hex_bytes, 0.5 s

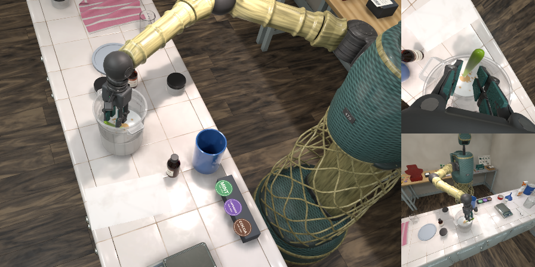R -146 1148 806, -7 99 -11, -86 0 51, 34. Camera 1359, 10 83 55, 99 -12 0

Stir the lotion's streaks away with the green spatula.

7C57FC973800800800B23
